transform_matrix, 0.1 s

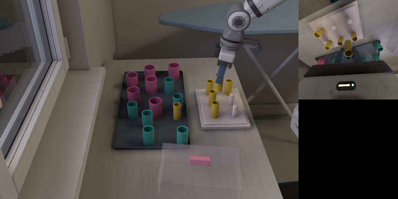R 445 -131 170, 17 -6 -98, 38 93 1, 26. Camera 796 889 821, -8 -82 -57, -99 13 -4
matrix: -0.909 0.379 0.171 0.445 0.374 0.925 -0.062 -0.131 -0.182 0.007 -0.983 0.170; gripper: 0.026

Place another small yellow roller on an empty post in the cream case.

matrix: -0.883 0.443 0.159 0.402 0.436 0.897 -0.078 -0.152 -0.177 0.000 -0.984 0.169; gripper: 0.021
